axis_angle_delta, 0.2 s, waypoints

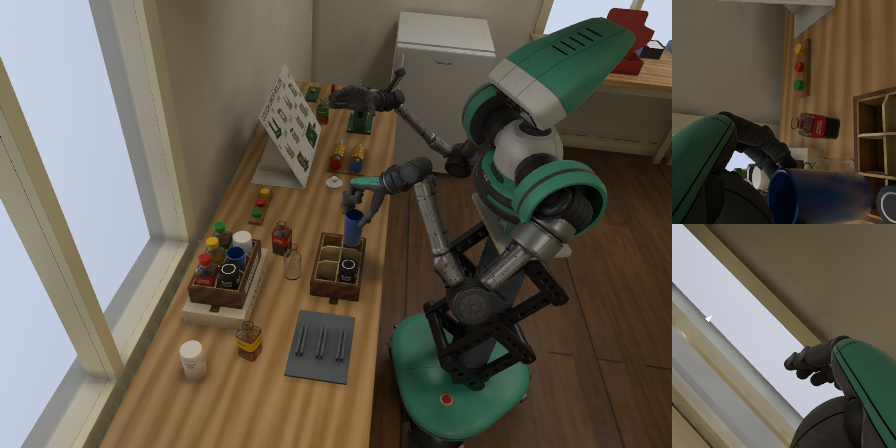R 437 -261 385, 31 94 10, 89 -33 31, 96, tips 15 -12 123, 21 106 124, 4 106 125, -13 107 122, -28 104 102. L 470 74 253, 42 21 -88, -44 90 0, 43, tips 15 -15 124, 23 -73 126, 6 -73 125, -10 -43 56, -22 -41 51. Base. Camera 662 1021 1061, -11 -75 -66, -99 11 5

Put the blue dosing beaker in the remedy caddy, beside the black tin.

right position: 0.0 0.0 0.0
left position: -0.6 -3.2 -2.3; rotation: -0.90 -0.08 -0.42 0.2; gripper: 2.8; thumb: 0.0 -1.6 -0.3; index: -0.1 0.7 -0.1; middle: 0.0 0.8 -0.2; ring: 0.0 0.1 0.0; little: 0.1 0.1 0.1
